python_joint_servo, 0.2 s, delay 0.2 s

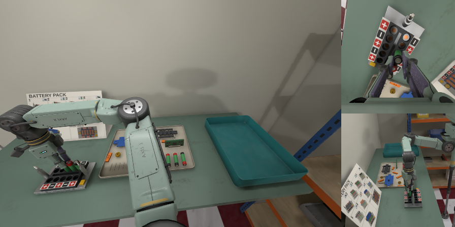R joints -5 106 -92 87 -74 89 -25, 591 426 92, 0 0 -100, 89 45 0, 21. Torso joints 621. Base. Camera 243 -11 567, 81 -10 -58, -12 -99 0
arm.servo_j([-0.090, 1.844, -1.605, 1.518, -1.294, 1.556, -0.436])
arm.gripper.move(0.021)
torso.move(0.621)
base.move(0.000, 0.000, 0.000)

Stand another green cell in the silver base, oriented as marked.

arm.servo_j([-0.091, 1.848, -1.601, 1.513, -1.289, 1.563, -0.439])
arm.gripper.move(0.035)
